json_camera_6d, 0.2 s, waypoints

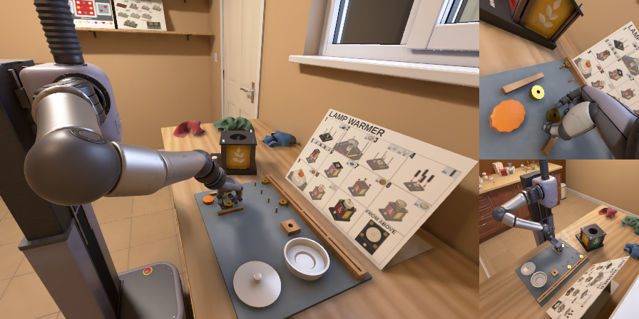R -31 137 678, -2 88 47, 85 -23 48, 20, tips 13 17 104, 13 62 105, 5 37 63, -8 34 56. Base. Camera 458, 2 -88 -47
{"arm": {"position": [-0.031, 0.137, 0.678], "rotation": [-0.534, -0.407, 0.741, 0.845, -0.235, 0.480], "gripper": 0.020, "thumb": [0.013, 0.017, 0.104], "index": [0.013, 0.062, 0.105], "middle": [0.005, 0.037, 0.063], "ring": [-0.008, 0.034, 0.056]}, "base": [0.000, 0.000, 0.000]}

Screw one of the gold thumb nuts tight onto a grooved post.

{"arm": {"position": [-0.031, 0.137, 0.677], "rotation": [-0.534, -0.407, 0.741, 0.845, -0.234, 0.480], "gripper": 0.015, "thumb": [0.013, 0.022, 0.104], "index": [0.013, 0.058, 0.105], "middle": [0.005, 0.037, 0.063], "ring": [-0.008, 0.034, 0.055]}, "base": [0.000, 0.000, 0.000]}
